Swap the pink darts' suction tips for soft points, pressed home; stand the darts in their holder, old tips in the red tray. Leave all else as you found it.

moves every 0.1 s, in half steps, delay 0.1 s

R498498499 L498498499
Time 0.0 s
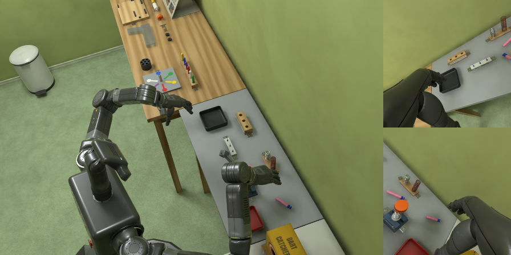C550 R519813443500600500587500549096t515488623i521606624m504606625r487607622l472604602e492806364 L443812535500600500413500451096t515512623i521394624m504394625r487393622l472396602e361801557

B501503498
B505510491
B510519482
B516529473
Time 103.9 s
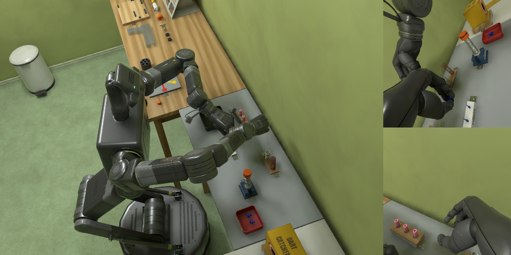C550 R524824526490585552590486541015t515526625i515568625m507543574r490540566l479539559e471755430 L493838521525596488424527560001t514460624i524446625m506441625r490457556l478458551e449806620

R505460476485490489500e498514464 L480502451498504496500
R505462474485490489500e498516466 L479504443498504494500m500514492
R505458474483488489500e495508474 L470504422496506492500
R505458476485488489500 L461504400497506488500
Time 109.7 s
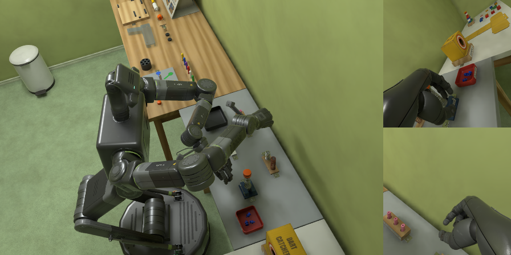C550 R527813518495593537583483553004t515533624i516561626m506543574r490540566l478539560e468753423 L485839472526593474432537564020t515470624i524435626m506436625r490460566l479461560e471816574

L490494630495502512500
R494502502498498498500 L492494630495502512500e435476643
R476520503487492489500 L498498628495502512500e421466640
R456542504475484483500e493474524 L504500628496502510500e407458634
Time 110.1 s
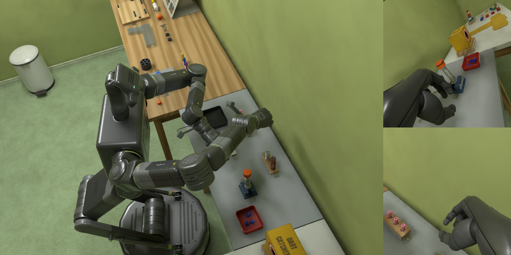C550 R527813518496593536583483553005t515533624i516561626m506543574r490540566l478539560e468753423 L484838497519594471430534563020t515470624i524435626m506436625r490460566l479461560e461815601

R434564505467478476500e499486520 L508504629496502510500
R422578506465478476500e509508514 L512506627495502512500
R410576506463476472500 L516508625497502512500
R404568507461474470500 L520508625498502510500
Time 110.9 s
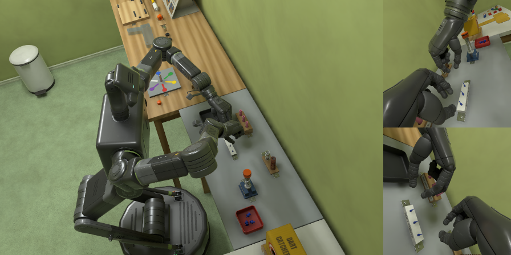C550 R499841519523597494558491581005t515533624i516561626m506543574r490540566l478539560e471753434 L489841546505594465428528563020t515470624i524435626m506436625r490460566l479461560e422798637

R488562497e528568503 L518508621496504510500
R494548498e522558499 L516508621496504510500
R498528498e512534499 L516506619496502510500e474498505
Re504512502 L516508621496502510500e482496503
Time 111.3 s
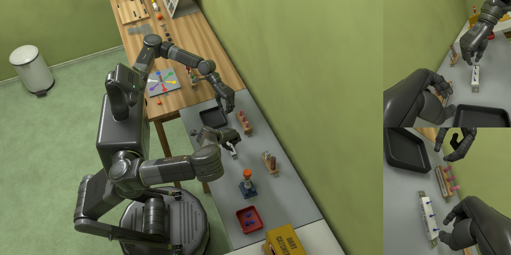C550 R497853519527596490555493583005t515533624i516561626m506543574r490540566l478539560e476765437 L493844570499593462427525564020t515470624i524435626m506436625r490460566l479461560e410795641

L516506621496502508500
L516508617498504508500
L513506597498504508500
L511502571498502506500
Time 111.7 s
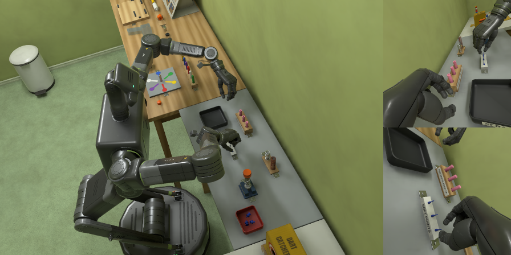C550 R497854520527596490555493583005t515533624i516561626m506543574r490540566l478539560e476766437 L496845593493591459427523564020t515470624i524435626m506436625r490460566l479461560e408795641

L504500536
hold
L498498500
hold
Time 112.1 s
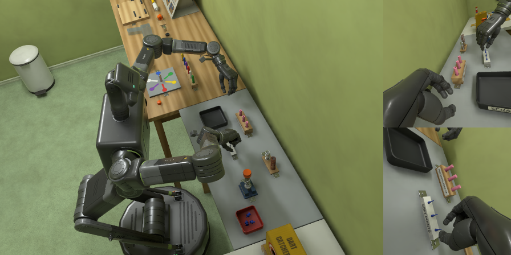C550 R497854519527596490555493583005t515533624i516561626m506543574r490540566l478539560e476766437 L497846600491590458426522564020t515470624i524435626m506436625r490460566l479461560e410796641

hold
hold
R498498498
R498498494 L498498494
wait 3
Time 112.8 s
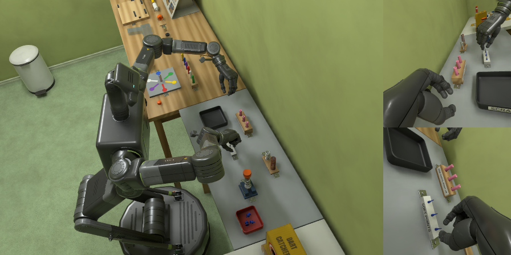C550 R497854519527596490555493583005t515533624i516561626m506543574r490540566l478539560e476766436 L497846600491591459426522564020t515470624i524435626m506436625r490460566l479461560e410796641

hold
R498506498
R498516498
R498522498
R498520500
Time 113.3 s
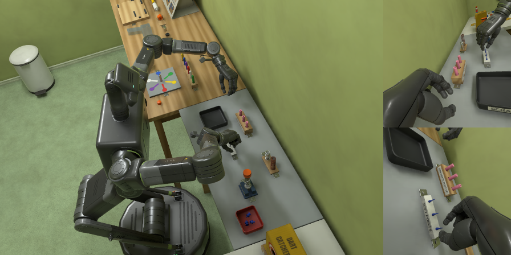C550 R497855519527596490555493583005t515533624i516561626m506543574r490540566l478539560e477767436 L497846600491591459426522564020t515470624i524435626m506436625r490460566l479461560e410796641

hold
R498504498
L498496498
Rt500502500i500496500
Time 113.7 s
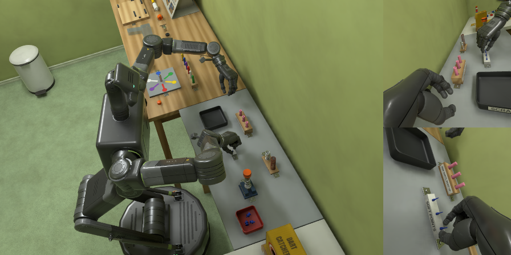C550 R497858519527596490555493583005t515533624i516561626m506543574r490540566l478539560e477770437 L497846600491591459426522564020t515470624i524435626m506436625r490460566l479461560e410796641

Rt500504500i500494500
hold
Rt500505500i501493500
Rt500506500i501494500
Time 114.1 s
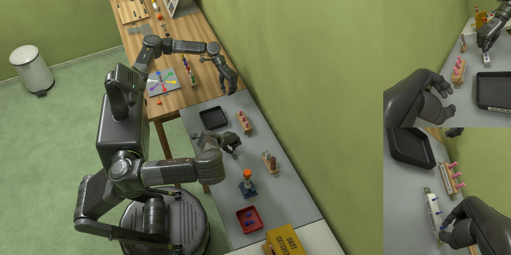C550 R497858519527596490555493583001t515534625i516556626m506543574r490540566l478539560e477770437 L497846600491591459426522564020t515470624i524435626m506436625r490460566l479461560e410796641

hold
Rt500508499
Rt500505498i500497499
R500500500500500500500t500506498m500500499r500500499l501500499
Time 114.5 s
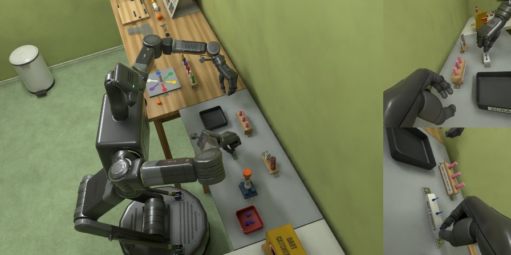C550 R497858519527596490555493583000t515535626i517551626m506543574r490540566l478539560e477770437 L497846600491591459426522564020t515470624i524435626m506436625r490460566l479461560e410796641

Rm500500498r500500498l501500498
Rt501504499
Rm500500498
R498492498
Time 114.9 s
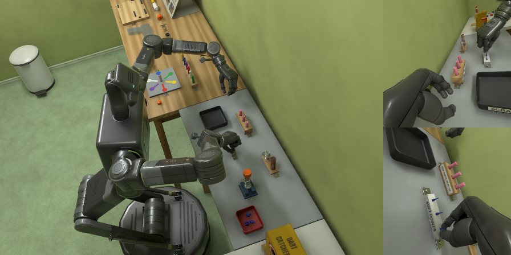C550 R497858519527596490555493583000t514537625i517551625m506543572r490540564l479539558e477770437 L497846600491591459426522564020t515470624i524435626m506436625r490460566l479461560e410796641

R498482498
R498464498
R500446500
R511440517
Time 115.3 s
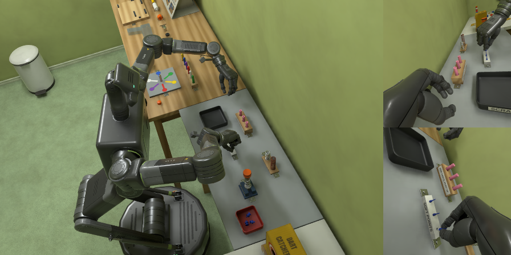C550 R497854519527596490555493583000t515536625i517551625m506543571r490540564l479539558e477767436 L497846600491591459426522564020t515470624i524435626m506436625r490460566l479461560e410796641

R528444545e499484526
R542458572e512522541
R550468587e515530559
R554472591
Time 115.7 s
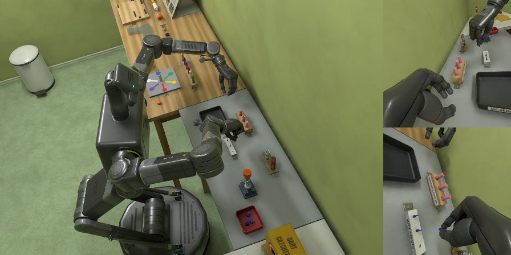C550 R503845529527596490555493583000t515536625i517551625m506543571r490540564l479539558e476764440 L497846600491591459426522564020t515470624i524435626m506436625r490460566l479461560e410796641

R554472591
R548476582
R541484568e503530558
R528498547e508550534
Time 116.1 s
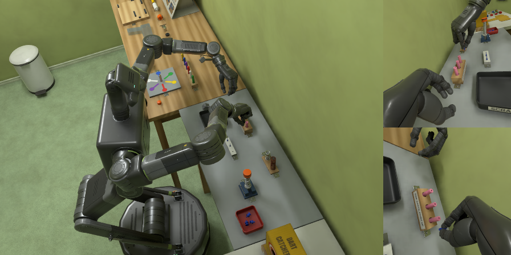C550 R513840546527596490555494583000t515536625i517551625m506543571r490540564l479539558e477766455 L497846600491591459426522564020t515470624i524435626m506436625r490460566l479461560e410796641

R515516523e511558515
R504522506e508544502
Re504524498
hold
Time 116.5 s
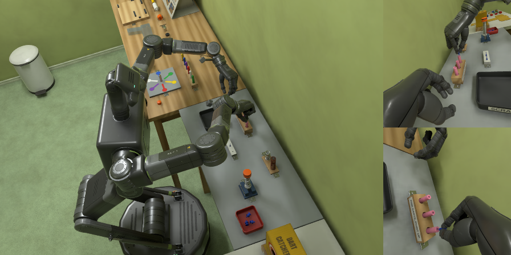C550 R517843551527596490555493583000t515536625i517551625m506543571r490540564l479539558e479775459 L497846600491591459426522564020t515470624i524435626m506436625r490460566l479461560e410796641

hold
hold
R502500498498500504500
R504502500496500510500e501518512
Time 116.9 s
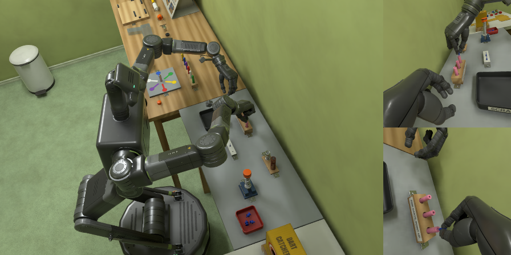C550 R516843551527596490555493583000t515536625i517551625m506543571r490540564l479539558e479776459 L497846600491591459426522564020t515470624i524435626m506436625r490460566l479461560e410796641

R504502502493500512500
R502502502493500512500e501524514
R500500500
Re502524502
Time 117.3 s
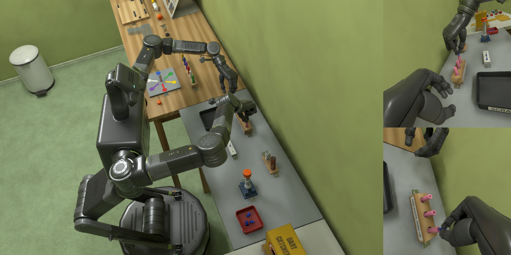C550 R517844551519597486555501583000t515536625i517551625m506543571r490540564l479539558e479779461 L497846600491591459426522564020t515470624i524435626m506436625r490460566l479461560e410796641

R498498498
Re502522500
hold
Re502522500
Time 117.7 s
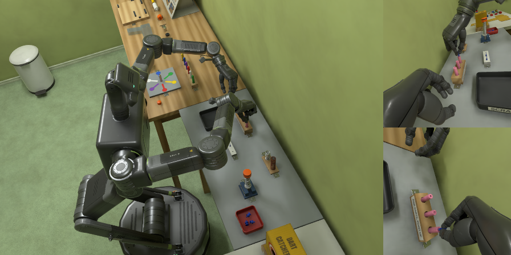C550 R517844551519597486555501584000t515536625i517551625m506543571r490540564l479539558e480782461 L497846600491591459426522564020t515470624i524435626m506436625r490460566l479461560e410796641

R498498498
Re500524498
hold
Re500524502
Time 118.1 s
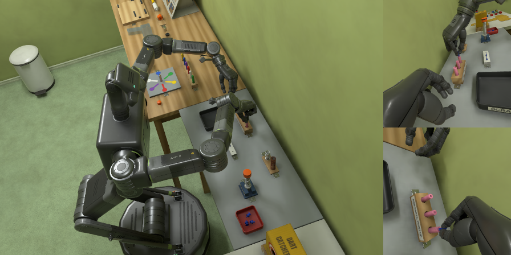C550 R517844551519597486555501583000t515536625i517551625m506543571r490540564l479539558e480786460 L497846600491591459426522564020t515470624i524435626m506436625r490460566l479461560e410796641

R498500498
Re500522502
hold
hold
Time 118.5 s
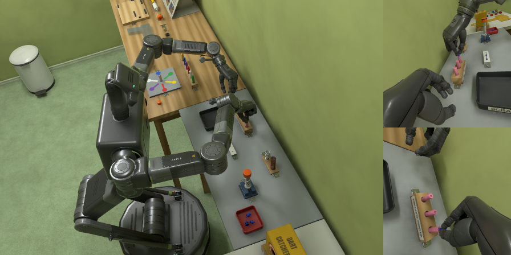C550 R517845551519597486555501583000t515536625i517551625m506543571r490540564l479539558e480789460 L497846600491591459426522564020t515470624i524435626m506436625r490460566l479461560e410796641

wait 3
R498498498
R498500498
hold
hold
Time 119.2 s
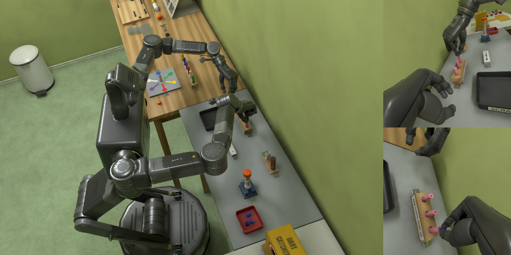C550 R517845551519597486555501583000t515536625i517551625m506543571r490540564l479539558e480790460 L497846600491591459426522564020t515470624i524435626m506436625r490460566l479461560e410796641

hold
Rt501503499
Rt500501500i500499500
Rt500499500i500501500
Rt500499500
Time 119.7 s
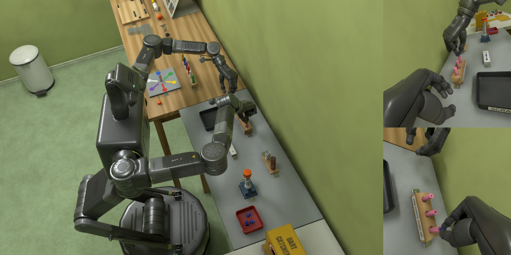C550 R517845551519597486555501583000t515536625i517551625m506543571r490540564l479539558e480791460 L497846600491591459426522564020t515470624i524435626m506436625r490460566l479461560e410796641

Rt500498500i500502501
Rt500497500i499503501
Rt500495500i499507501
Ri499508500m500500502r500500501l500500501
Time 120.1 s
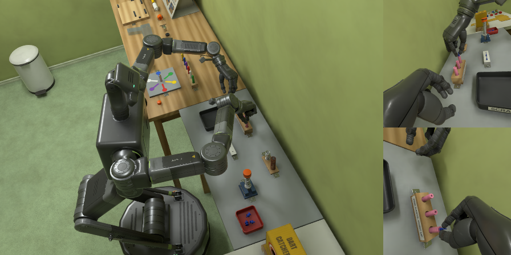C550 R517845551519597486555501583001t514533625i516554626m506543571r490540564l479539558e480791460 L497846600491591459426522564020t515470624i524435626m506436625r490460566l479461560e410796641

Rt500499499
Rt501502500i500504499m500500502r500500502
Rt501502500i500502499m500500501l500500501
hold
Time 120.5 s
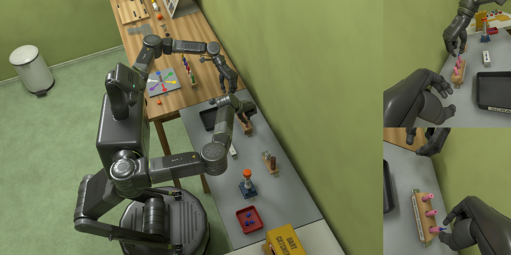C550 R517845551519597486555501583005t515532625i516560626m506544574r490540566l479539559e480791460 L497846600491591459426522564020t515470624i524435626m506436625r490460566l479461560e410796641

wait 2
R496498496502500496500
R494498496506500490500
R492498494507500488500
R492498496507500488500
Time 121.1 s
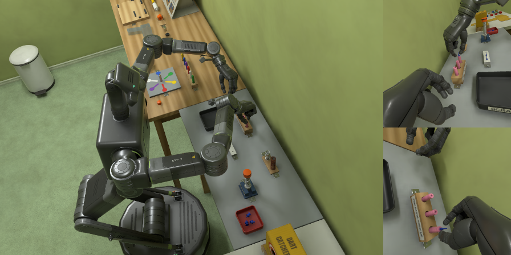C550 R517845551522597487555499583005t515532625i516560625m506544574r490540566l479539560e480791458 L497846600491591459426522564020t515470624i524435626m506436625r490460566l479461560e410796641

hold
hold
hold
Rt500504499i500498500
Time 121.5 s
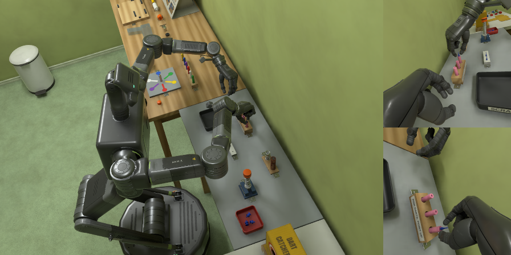C550 R516845551527596490555493583005t515532625i516560625m506544574r490540566l479539560e480791457 L497846600491591459426522564020t515470624i524435626m506436625r490460566l479461560e410796641

Rt500507499i500496500
Rt500506500i500495500
Rt500504500i501495500
Rt500504500i501495500
Rt500505500i501495500
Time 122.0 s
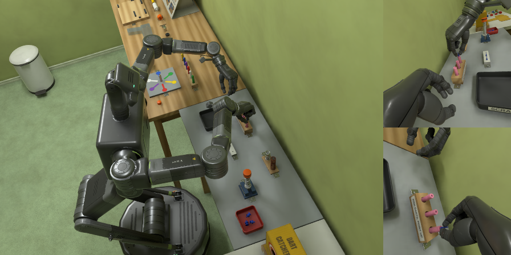C550 R516845551527596490555494583000t515538624i516556626m506543574r490540566l479539560e480791457 L497846600491591459426522564020t515470624i524435626m506436625r490460566l479461560e410796641

Rt500502499i500498499
Rt500503499i500497499m500500499r500500498l500500499
Rt500503499i500496499m500500498l500500498
hold
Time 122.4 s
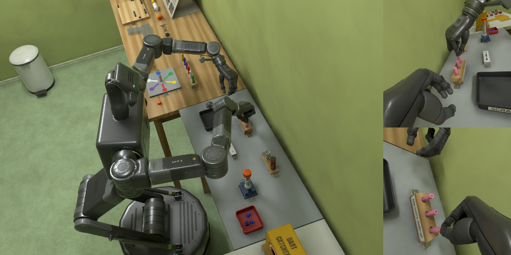C550 R516845551526596490555494583000t515541624i517551625m506543574r490540566l479539559e480791457 L497846600491591459426522564020t515470624i524435626m506436625r490460566l479461560e410796641

Rt500504500l501500500
Rt500505499i500497499l501500500
hold
Rr500501499
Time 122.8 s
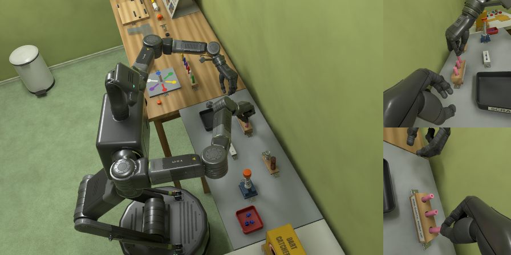C550 R516845551527596490555494583000t515542625i517551625m506543572r490540564l479539558e480791457 L497846600491591459426522564020t515470624i524435626m506436625r490460566l479461560e410796641

Rl500500499
R498500498m500500499
R498502496
R498504496
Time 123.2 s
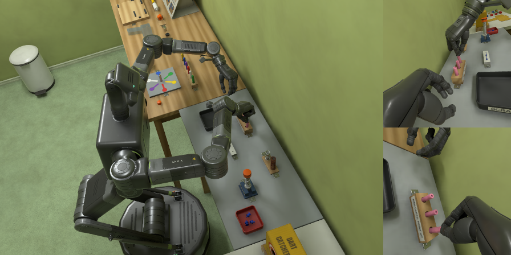C550 R516845551527596490555494583000t515542625i517551625m506544572r490541563l479539557e480791457 L497846600491591459426522564020t515470624i524435626m506436625r490460566l479461560e410796641

hold
R500502498
hold
hold
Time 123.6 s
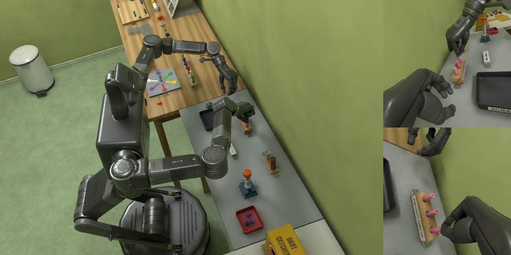C550 R516846551527596490555493583000t514542625i517551626m506544571r490541563l479539557e480792457 L497846600491591459426522564020t515470624i524435626m506436625r490460566l479461560e410796641

hold
R498498498
hold
R498496498
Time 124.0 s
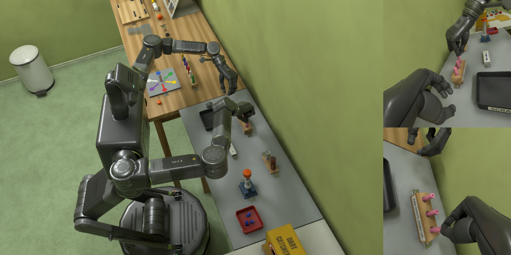C550 R516846551527596490555494583000t515542624i517550625m506543571r490541563l479539557e480792457 L497846600491591459426522564020t515470624i524435626m506436625r490460566l479461560e410796641

hold
Rt501500500i500501500m500500501l500500501
Rt500495500i499506500m500500502r500500502
Rt500491500i499509500m500500503l500500502
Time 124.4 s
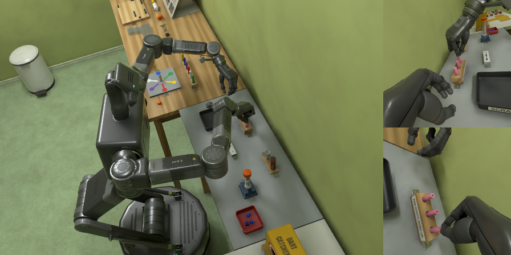C550 R516846551526596490555494583000t515542625i517551626m506543571r490541563l479539557e480791457 L497846600491591459426522564020t515470624i524435626m506436625r490460566l479461560e410796641

Ri499509500
Rt500494500r500500501
hold
hold
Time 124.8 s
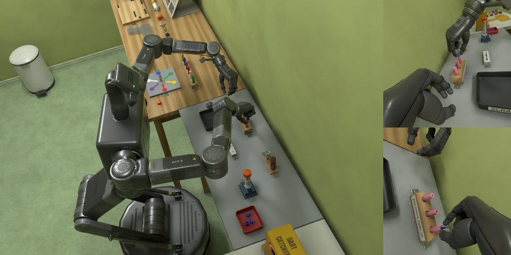C550 R516846551527596490555494583003t515534625i516560625m506544574r490541565l479539559e480791457 L497846600491591459426522564020t515470624i524435626m506436625r490460566l479461560e410796641

hold
hold
hold
hold
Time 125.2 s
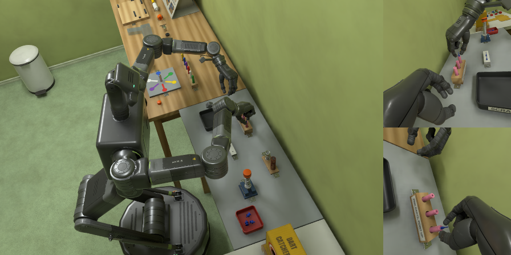C550 R516846551527596490555494583005t515533624i516561625m506544574r490541566l479539559e480791457 L497846600491591459426522564020t515470624i524435626m506436625r490460566l479461560e410796641

hold
hold
R498494498
hold
